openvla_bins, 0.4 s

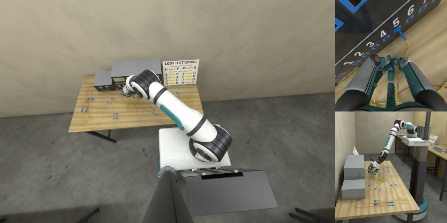R -264 -195 1066, 12 -19 97, 6 98 18, 29, tips 0 -12 147, 10 1 147, 17 23 141, -17 22 141, -9 0 146. Base. Camera 950, 0 -41 -91

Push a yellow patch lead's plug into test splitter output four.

139 120 135 171 120 113 41 128 128 128 128 128 128 128 128 128 128 128 128 128 128 128 128 128 128
